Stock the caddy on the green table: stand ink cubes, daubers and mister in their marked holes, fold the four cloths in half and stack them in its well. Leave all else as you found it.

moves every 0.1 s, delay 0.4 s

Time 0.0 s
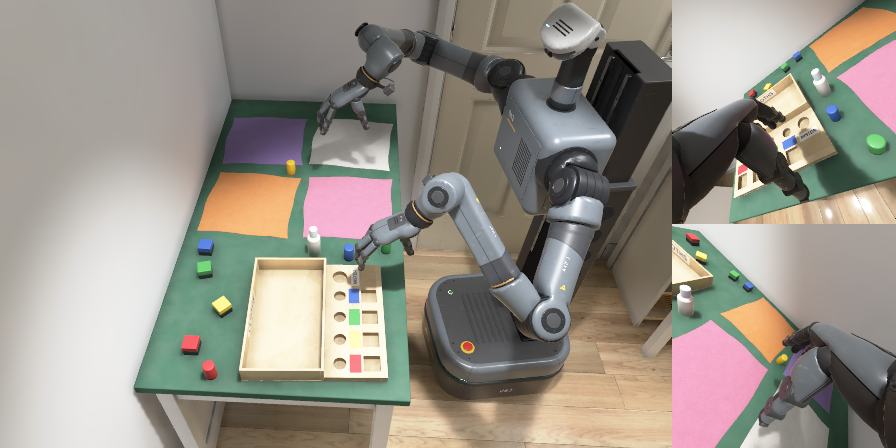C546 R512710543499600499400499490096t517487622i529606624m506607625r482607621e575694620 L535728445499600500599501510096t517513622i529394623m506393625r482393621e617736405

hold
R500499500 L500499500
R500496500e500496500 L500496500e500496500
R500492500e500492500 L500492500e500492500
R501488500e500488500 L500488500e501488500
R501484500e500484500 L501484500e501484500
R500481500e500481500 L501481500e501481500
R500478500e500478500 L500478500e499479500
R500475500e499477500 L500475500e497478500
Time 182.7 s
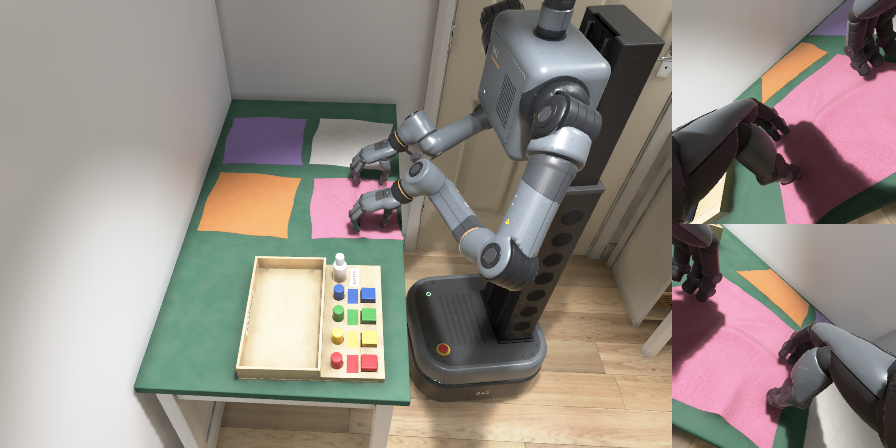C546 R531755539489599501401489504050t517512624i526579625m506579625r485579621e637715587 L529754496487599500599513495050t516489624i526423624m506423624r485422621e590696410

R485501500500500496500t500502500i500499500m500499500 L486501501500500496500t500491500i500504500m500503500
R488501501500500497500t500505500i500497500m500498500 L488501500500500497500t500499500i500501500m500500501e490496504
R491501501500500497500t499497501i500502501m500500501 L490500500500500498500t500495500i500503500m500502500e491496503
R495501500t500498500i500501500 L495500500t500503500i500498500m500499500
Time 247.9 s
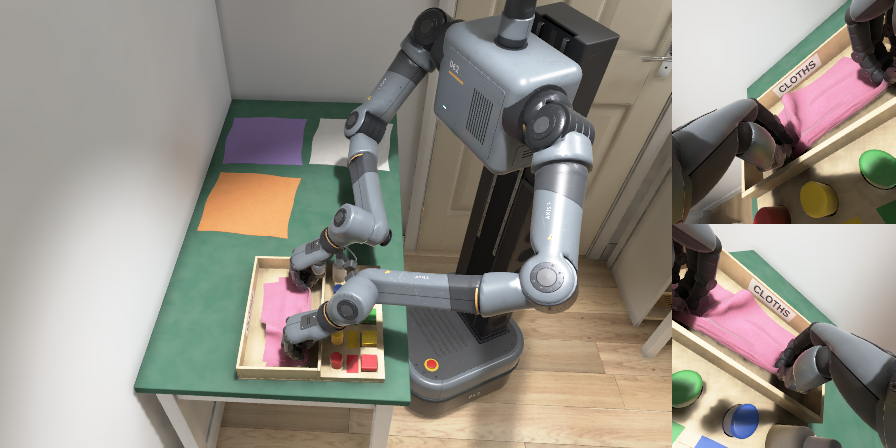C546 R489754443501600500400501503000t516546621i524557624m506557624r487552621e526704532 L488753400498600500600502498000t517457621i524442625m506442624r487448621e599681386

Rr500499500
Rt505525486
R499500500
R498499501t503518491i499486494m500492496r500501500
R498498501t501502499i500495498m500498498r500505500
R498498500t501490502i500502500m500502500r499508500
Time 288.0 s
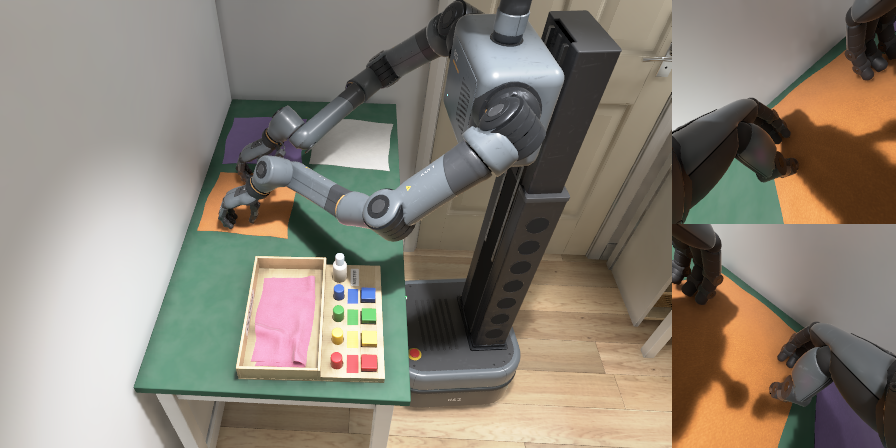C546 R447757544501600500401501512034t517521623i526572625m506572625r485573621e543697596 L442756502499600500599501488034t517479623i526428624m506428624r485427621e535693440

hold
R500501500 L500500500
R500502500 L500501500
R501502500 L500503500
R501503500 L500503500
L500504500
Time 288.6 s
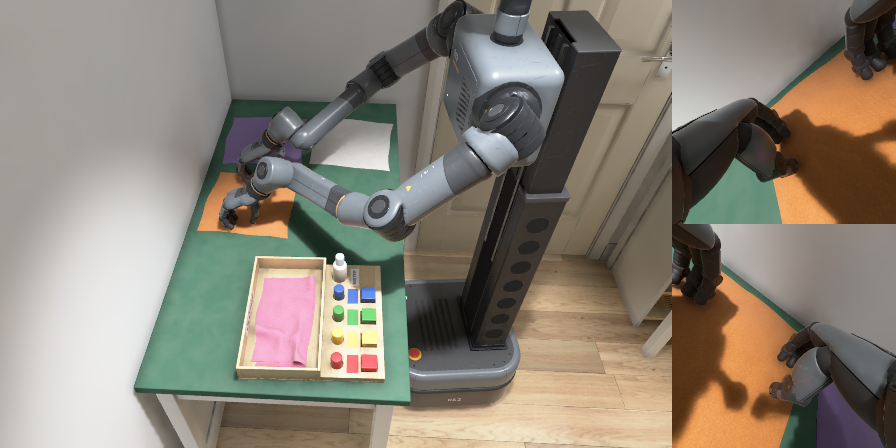C546 R447758544501600500401501512034t517521623i526572625m506572625r485573621e543698596 L442756502499600500599501488034t517479623i526428624m506428624r485427621e535693440

hold
R500504500m500499500
Lt500500501i500500501
hold
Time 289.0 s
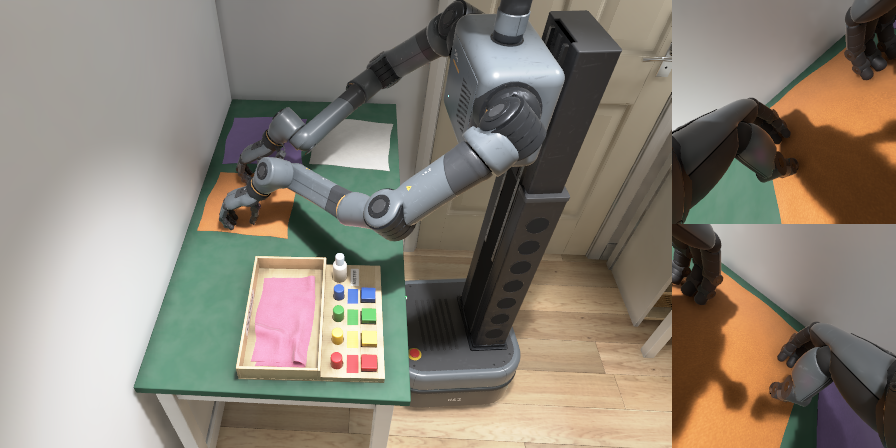C546 R447758544501600500401501512034t517521623i526572625m506573624r485573621e544698595 L442757502498600500599502488034t517479623i526428624m506428624r485427621e535693440

Lm500499501
Li500499500
Rm500499501 Lm500499500
Rt500501501 Lm500500499
Rt500503500i500499500m500499500r500496500 Lt501498500i500501500m500502500r500502500
Rt501511498i500494499m500497499r501494500 Lm500502500
Rt501520495i499489498m500494498r501494500 L500504500t501497499m500499500r500505500
Rt502523493i499488497m500492498 Lt501491498i500505499m500501499r501506500
Rt501515496r500497499 Lt501485497i499509498m500503499
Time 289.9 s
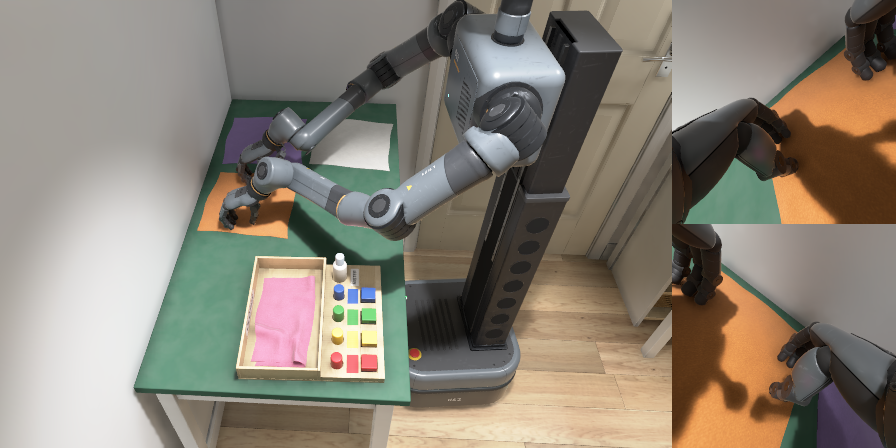C546 R447758544500600500401500512034t517521624i526572625m506572625r485573621e543698595 L442757502499600500599502488034t516478624i526428625m506428624r485427621e535693441

Rt499486504i501507502m500500501r500503500 Lt501484496i499510498m500504499
R501503500t498483506i501508503m500500502r500502500 L502503500500500499500t502482495i499513497m500505499
Rt499485504m500500502 L502503499t501488496m500505499r500502500
Rt499496501m500501501r500498500 Lt500498500i500505499m500502500r500503500
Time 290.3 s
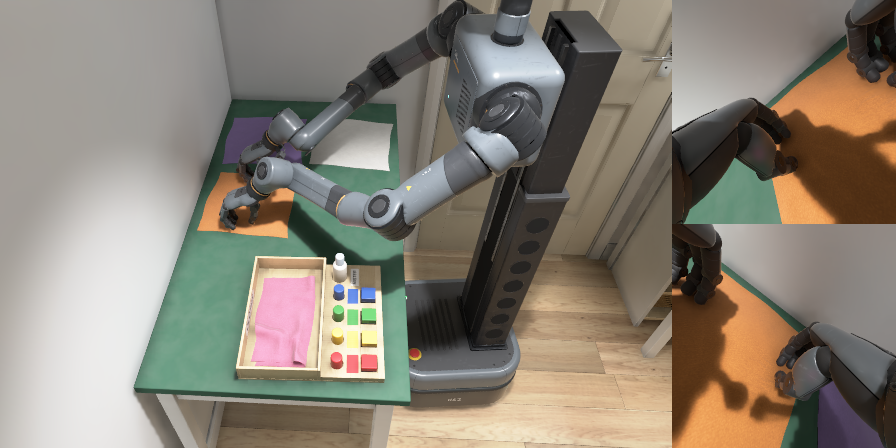C546 R447758544500600500401500512007t518541619i525560622m506569623r486566621e543698595 L442757502498600500599502488028t517473623i526429625m506429624r486433621e535693441

Rt500503500i500499500r500495500 L499503500t498515505i501493502m500498501r500499500
Rt500508499i500497500m500499500 Lt498517506m500500502
Rt500507499 L500504500i501493502r500497500
Rt500504499r500498500 Lt500509502i501494502
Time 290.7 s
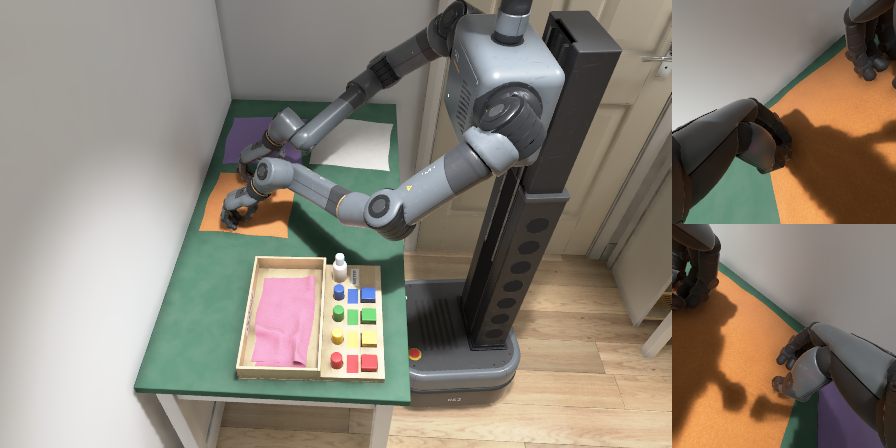C546 R447758544500600500401500512020t517531623i525566624m506568624r486568621e543698595 L442757502499600500599501488002t519456618i525441622m506434623r486435621e535694441

R501504500r500498500 Lt500509502i500495502m500498502
Rt500492501i500501500m500498500r500503500 L501505499t499510501
R499501500500500500500 L499501500500500500500t499510501
Ri500501500 Lt499510501i500495501m500497501
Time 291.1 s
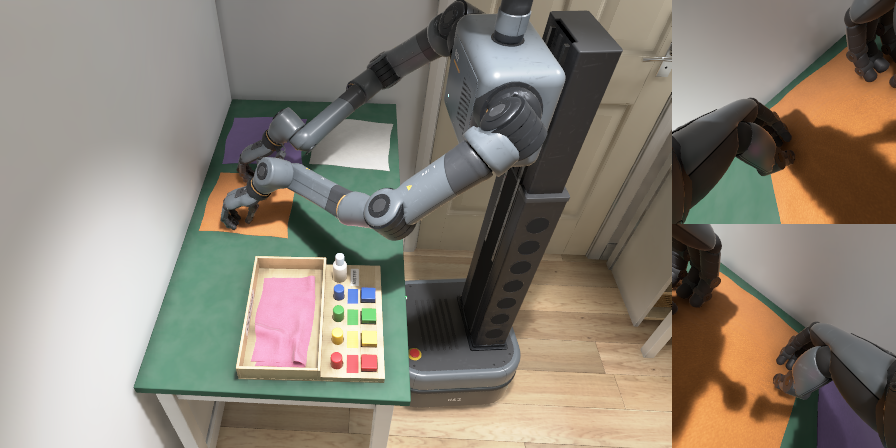C546 R447758544500600500401500512014t517536622i525565625m506568624r486563621e543698595 L442757502498600500599502488014t517466623i525436624m506435624r486434621e535693441

hold
Rt500498500
Rt500497500 Lt500502500
Rt500497501 Lt500501500
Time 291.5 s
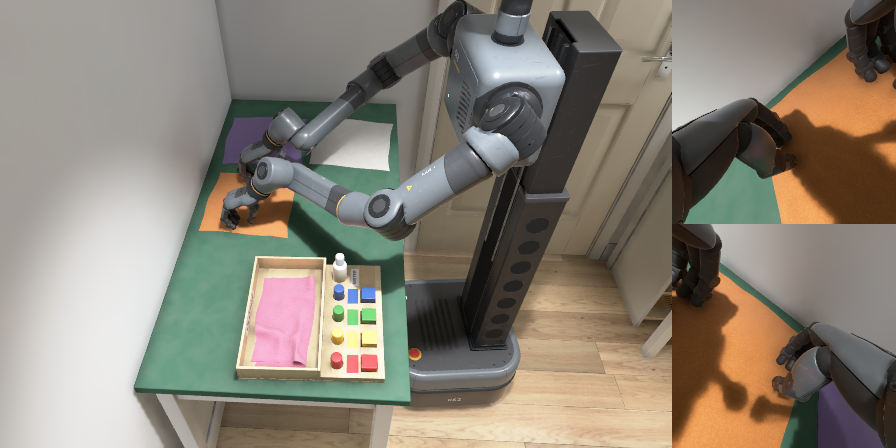C546 R447758544500600500401500512019t517531623i525566625m506566624r486565621e544698595 L442757502498600500599502488021t517472623i525434625m506435625r486434621e535693441

R500502500 Lt500499500i500498500m500498500
R500503500m500501500 L500504500
R500504500i500501500 Lt500498500i500499500m500498500
R500505500 L499505500t501497500i500501500m500501500r500503500
Lt501493499i500505499m500503499r501506500
R499506500t499499500i500499500r500499500 Lt501488498i499507499m500504499
Rt500503500r500496500 Lt502481495i499510497m500505498
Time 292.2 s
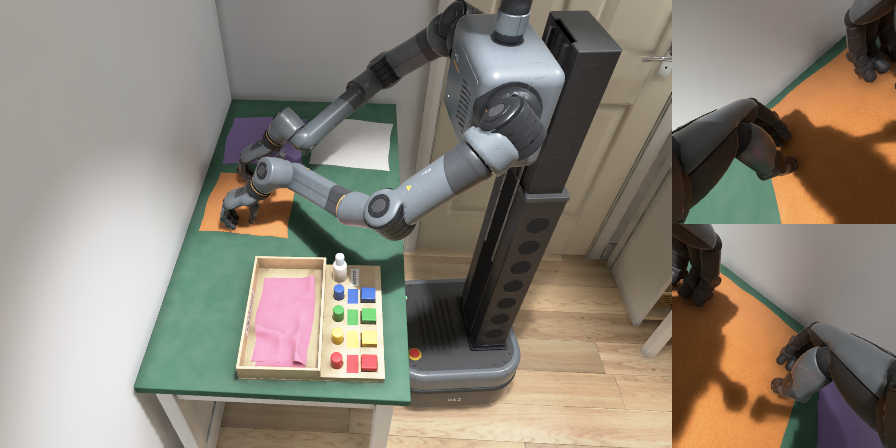C546 R446758544500600500401500512021t517528624i525566625m506566624r486566621e544698595 L442757502498600500599502488027t516477624i525432625m506433625r486434621e535693441

Rt501509498i500496499m500498500 Lt503479494i499509497m500505498r500502500
Rt502515496i499493498m500496499r500497500 L498505500t502486496i500505498m500504499r500502500
Rt502515496i499493498r500498500 L499504500t500497499i500501500m500502500
Rt502512497 L499505500t500502501i500499501m500500501r500502500
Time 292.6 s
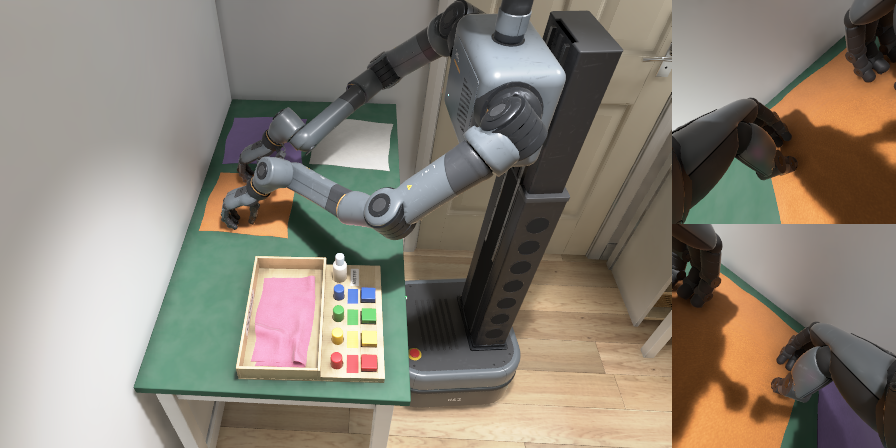C546 R447758544500600500401500512022t517528623i525566625m506566624r486566621e543698595 L442757503498600500599502488025t516476624i525435625m506435624r486438621e535693441

Rt500502499i500499500r500498500 Lt500504502
Rt499497501i500501501m500499501 L500505499t500505502i500497502
R501505501t499495502i500502501m500500501 Lt499505502r500502500
R501506501t499494502i500503501r500499500 Lt499506502m500499501
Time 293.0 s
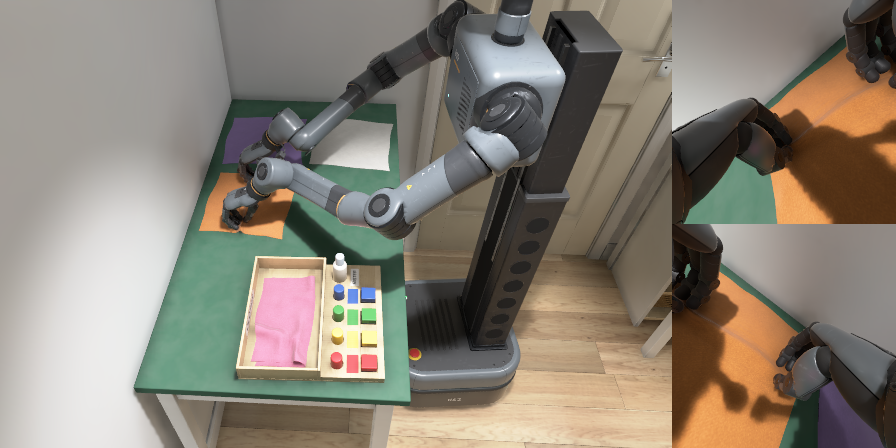C546 R446758544500600500401500512007t518538621i525560623m506564623r486562621e543698595 L442757503498600500599502488003t518460620i525442622m506439623r486441621e535694441

Rr500499500
R501507501t500496502 Li500496501
Lm500499501
Rt500498501i500502501m500499501 Lt499506502
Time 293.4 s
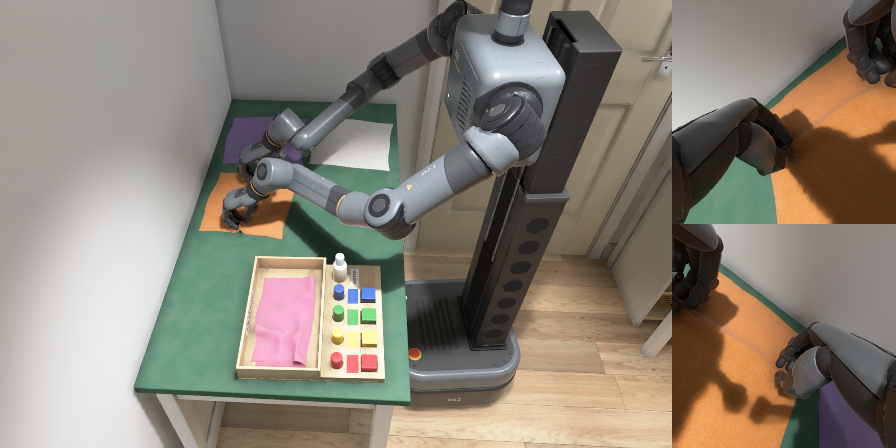C546 R446758544499600500401499511007t517538621i525559623m506564623r486560621e543698595 L441757503498600501599502488005t518463621i524443623m506440623r487443621e535694441

Ri500500501r500499500 Li500496502m500498501r499494500
R500507501t500502499i500498500m500497500 Lt499503501i500497501r500499500
Rt500504499i500497499r500499500 Lt500499500i500499500m500500501r500501500
R501507501t500503499r500499500 Lt500498500
Rt500501500i500499500 Lt500499500
Rt500499500
Rt500498501i500501501 Lt500501501i500499501
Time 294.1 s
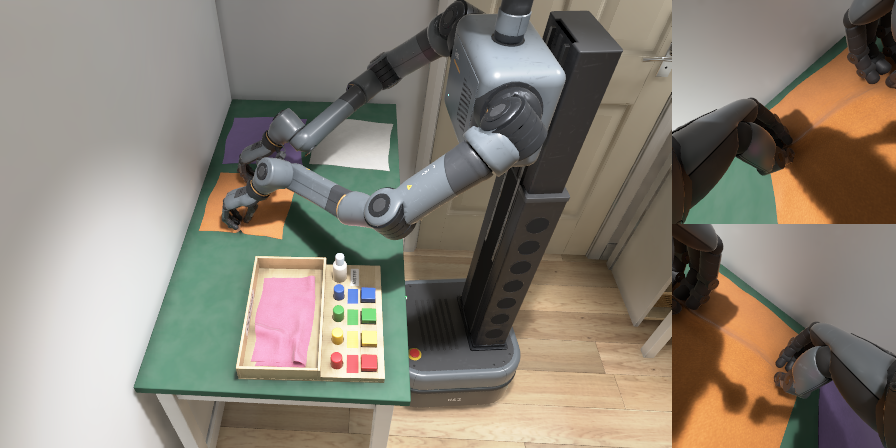C546 R446758544499600500401499512007t517538622i525560624m506563624r486558621e543698595 L441757503498600501599502488006t518463622i524442623m506440624r486441621e535694441

Rt500498501r500499500
Rt500497501i500502500 Lt499502501r500501500
Rt500497501
Rt500496501 Lt500498500i500501500m500501500r500502500
Ri500502501m500499501 L500506499t500495498i500503499m500502499
Ri500501501 L500505499t501488496i499507498m500504499
Rt500497501 Lt502481492i499511496m500506498
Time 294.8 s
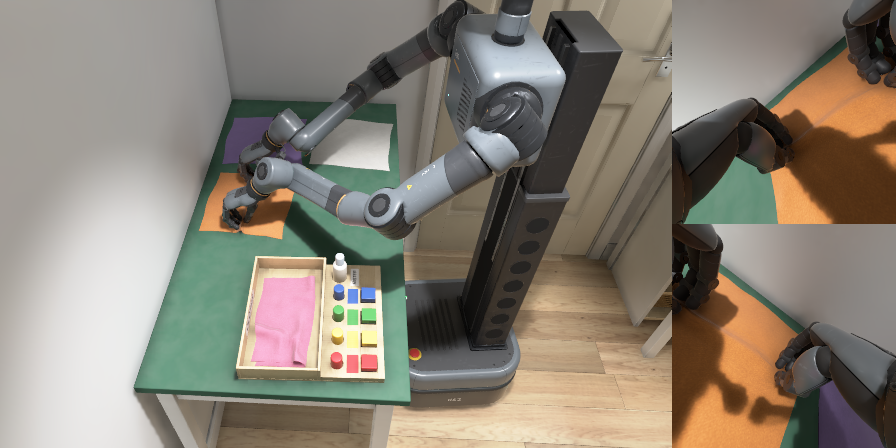C546 R446758544499600500401499511005t517539622i525558624m506563624r487557621e543698595 L441757503498600501599502488005t518463622i525442624m506440624r487444621e535694441

Lt503475488i499516494m500508497
Rt500497501 Lt504474487i499517493
Lt504474487m500507497r500501500
Ri500502500 Lt504474487m500507497
Rt500497501 Lt504474487i499518493m500508497r500502500
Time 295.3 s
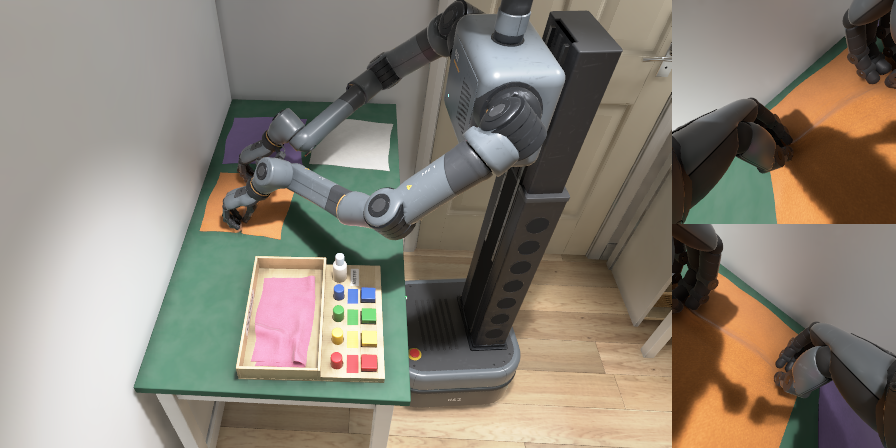C546 R446758544499600500401499511006t517538622i525559624m506562624r487557621e543698595 L441757503498600501599502488000t517460621i524443624m506443623r487446621e535694441

hold
Rt499496501 Lt504473486
Ri500501501 Li498519492m500509496
hold
R502505501 L501504499r500501500
R503503501 L501503499t504472486
R502500501r500501500 L501502499
R502498501t500497501i500501500m500499500r500503500 L501500499
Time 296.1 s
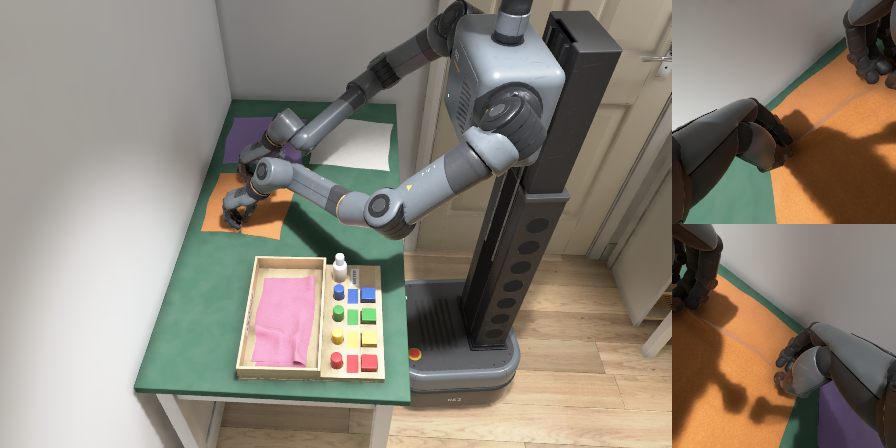C546 R446758544499600500401499512007t517537622i525560624m506562624r487557621e543698595 L441757503498600501599502488000t517459622i524443624m506445623r487448621e535694441

R502496500t500494501i500504500m500503500r499508500 L501498499
R501495500t500498500i500501500m500500499r500505500 L501495500m500509496
R500497500t500494500i500505500m500505500r499508500 L500493500t505473486i498520491
Rt500499500i500500499m500499500r500501500 L499492500r500501500
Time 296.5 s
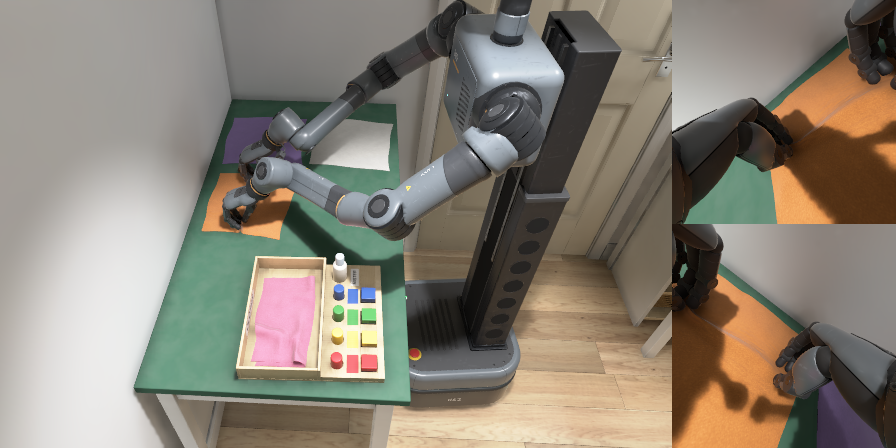C546 R447758544500600500401500512011t517534623i525561625m506562625r487557621e544698595 L441757503498600501599502488000t517458622i524443624m506445623r487448621e535694441

Rt500494500i500505500m500505500r499506500 L500492500
Rt500499500i500501500m500501500r500501500 L500493500
Rt500494500i501506500m500506500r499506500 L500494500
Rt500494500i501506500m500506500r499506500 L500495500
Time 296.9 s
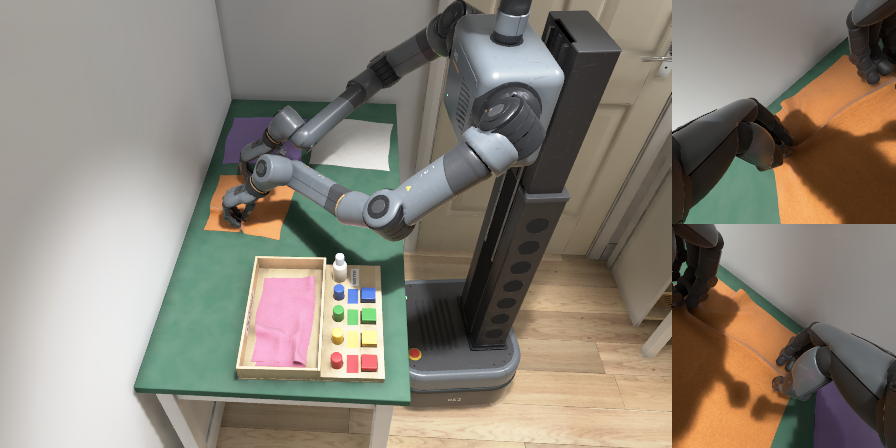C546 R447756544500600500401500512019t517529624i525565625m506565624r486565621e544698596 L441754502498600500599502488000t515457621i524444624m506445624r487448621e535693440

L500496500
hold
L500499500
hold
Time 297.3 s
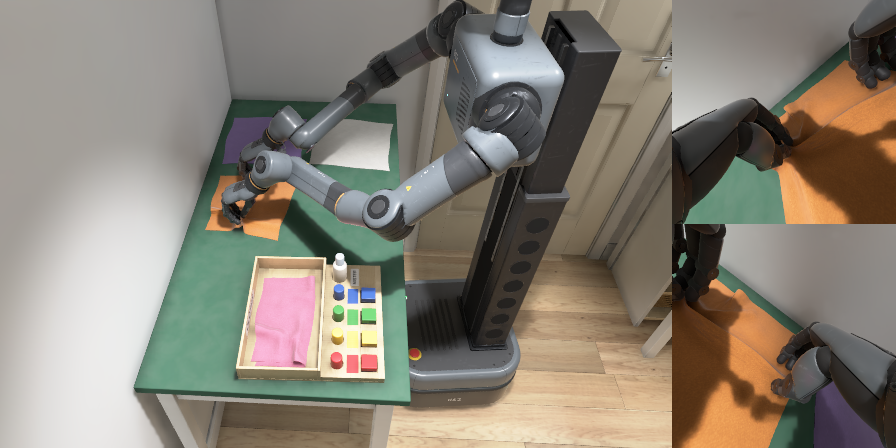C546 R447756544500600500401500512027t516525624i526569624m506569625r485569621e544698596 L441751502498600500599502488000t515457621i524444624m506445624r487449621e534692439

hold
R500500498t500501500i500499500m500499500r500498500
R500501497t501505499r500497500
R500502497t501511498i500496499m500498499
R500502497t500501500i500500501m500500501
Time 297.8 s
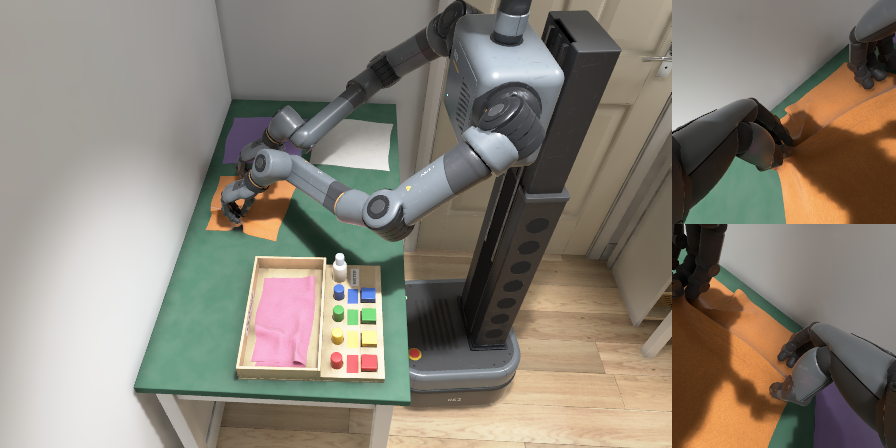C546 R447756544500600500401500512035t516521624i526573625m506573624r485574621e544698596 L441751502498600500599502488000t515457621i524444624m506445624r487449621e534692439

R500502498t500505500i500497500m500498500
R500503499t500496501i500500501
Ri500499500
hold
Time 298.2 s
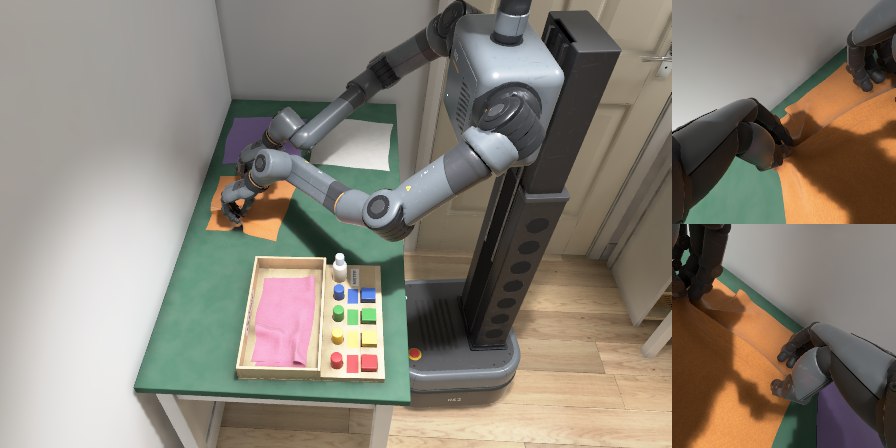C546 R447757543500600500401500512027t517527623i526570624m506571624r485571621e544698595 L441751502498600500599502488000t515457621i524444624m506445624r487449621e534692439

hold
R500501500
R500502500
R500503500
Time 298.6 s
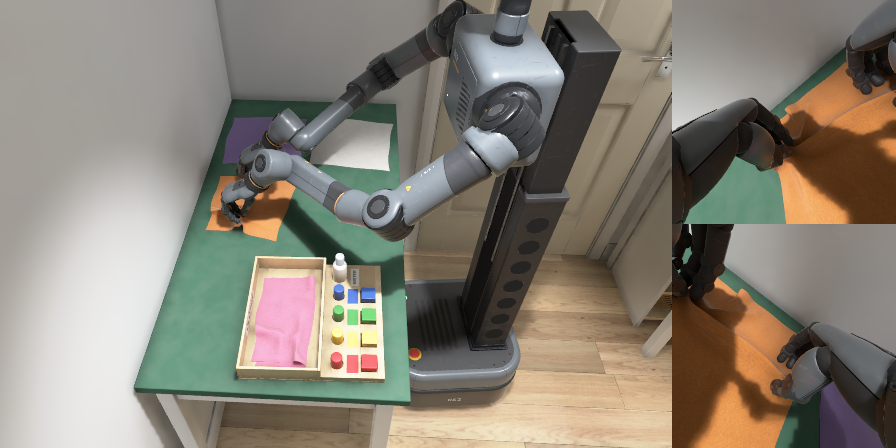C546 R447758543500600500401500512028t517525623i526570625m506570624r485571621e543698595 L441751502498600500599502488000t515457621i524444624m506445624r487449621e534692439

hold
R501504500
Rm500501501
Rt499499500i500501500
hold
R500504500
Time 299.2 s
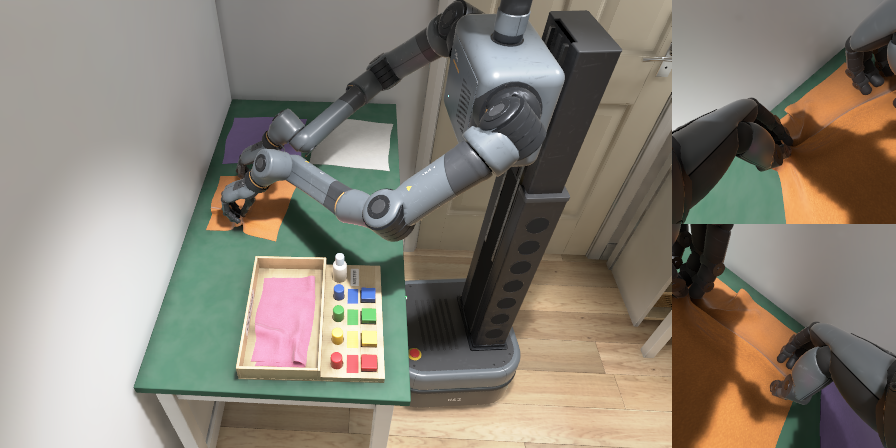C546 R447758543500600500401500512029t517524623i526570625m506570624r485571621e543698594 L441751502498600500599502488000t515457621i524444624m506445624r487449621e534692439

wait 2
Rr500498500
Rt500504500i500497500m500499500r501493500
Rt501509498i500495499m500498499
Rt501513497i499493498m500496499
Rt501514497i499493498m500496499r500498500
Rt501513497i500494499m500496500
Rr500498500
R502504500t500502500m500497500r500498500
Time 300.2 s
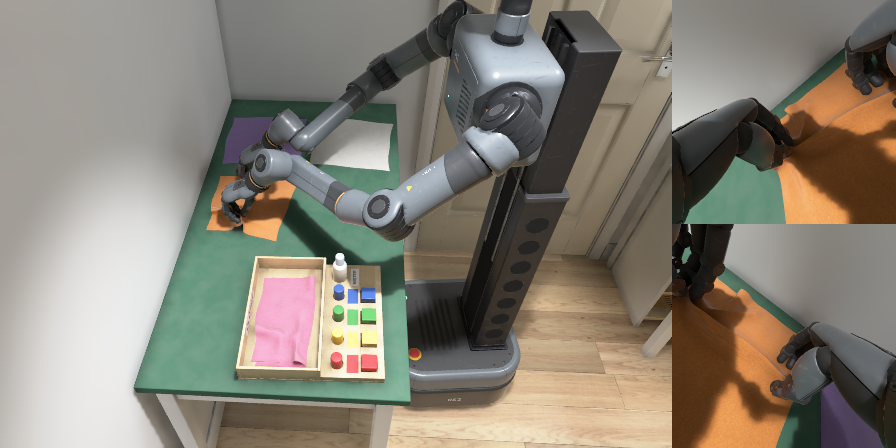C546 R447758543500600500401500512027t517524623i525568625m506569624r486565621e543698594 L441750502498600500599502488000t515457621i524444624m506445624r487449621e534692439

R502504500t500497501r500497500
Rt500495502i500501501m500498500
Rt500495502i500502501r500498500
Rt499495502i500503501r500501500
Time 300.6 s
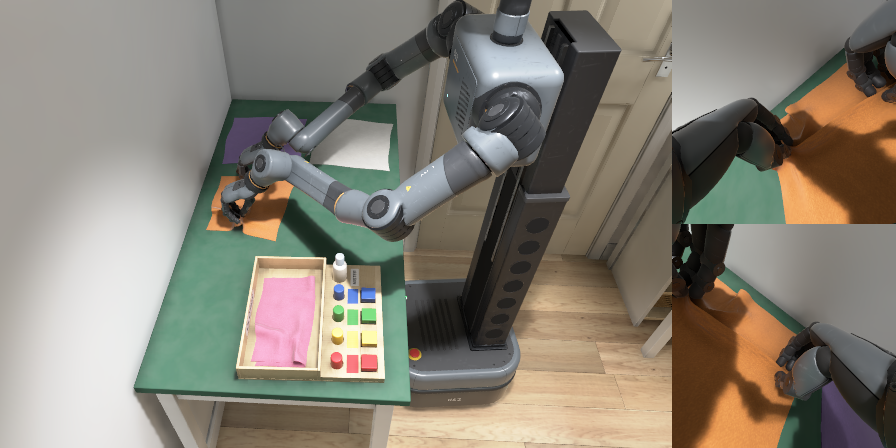C546 R446758543500600500401500512007t518539620i525561623m506565623r486563621e543698594 L441751502498600500599502488000t515457621i524444624m506445624r487449621e534692439

Rt499495502m500501501r500503500
R502505501t499493502i500504501m500499501r500504500
Rt499495502i500502501r500502500
Rt499498501m500501501r500497500
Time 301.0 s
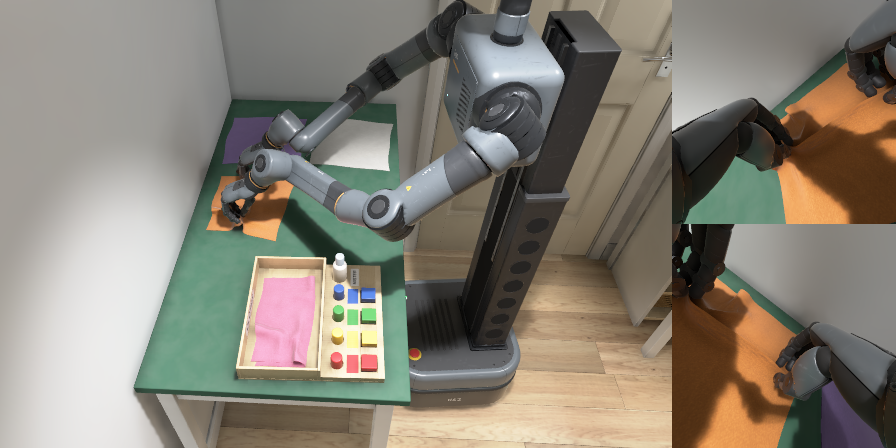C546 R446758543499600500401499512010t518536622i525560623m506565624r486560621e543698594 L441751502498600500599502488000t515457621i524444624m506445624r487449621e534692439

R502505500t500505499i500497500m500499500
Rt501510497i499494498m500497499r500496500
Rt500508497i500495498
Rt500503499i500496499
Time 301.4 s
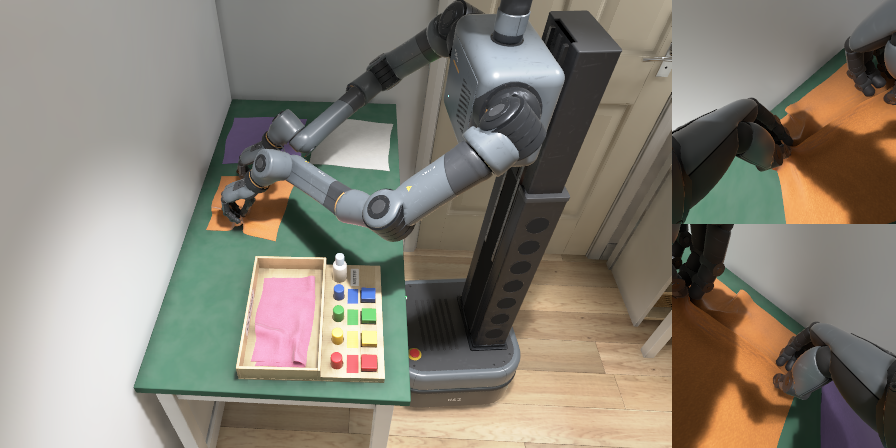C546 R446758543499600500401499512012t518535623i525563624m506565624r486563621e543698594 L441751502498600500599502488000t515457621i524444624m506445624r487449621e534692439

R502504501t500498501i500500501m500498500
Rt500497501
Rt500497501i500501500
Rt499497501r500499500
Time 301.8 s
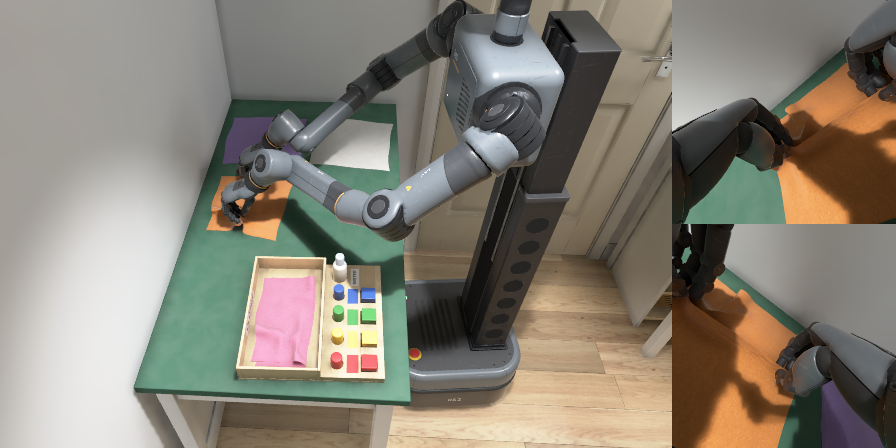C546 R446758543499600500401499512003t518542621i525559623m506565624r486559621e543699594 L441751502498600500599502488000t515457621i524444624m506445624r487449621e534692439

Rt499497501i500502500
Rt499497501i500502501m500499501
Rt500498501
Rt500503499i500498500m500497500
Rt501510497i500495498m500495499
R502504500t501509497
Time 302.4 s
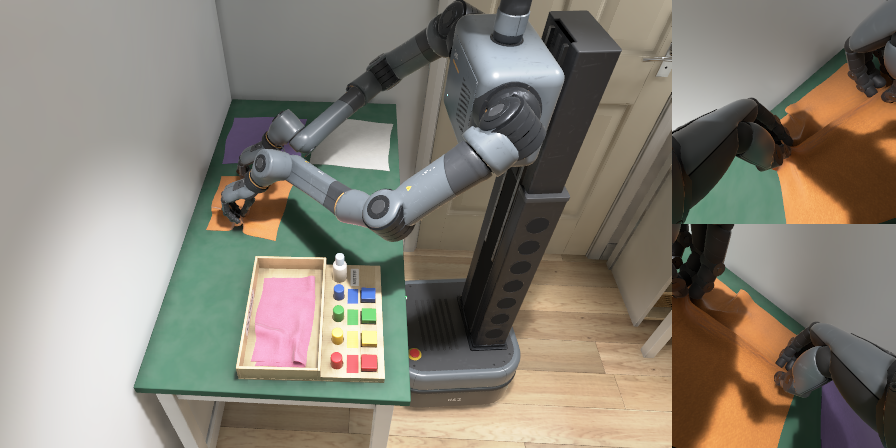C546 R446758543499600500401499512008t517538622i525560624m506565624r486558621e543699594 L441751502498600500599502488000t515457621i524444624m506445624r487449621e534692439

Rt501508497i500495498
Rt502514494i499491497m500493498
Rt503519491i499489496m500492497
R501504501t503523488i499486494m500492497r500499500
Rt504524488i499485494m500493498
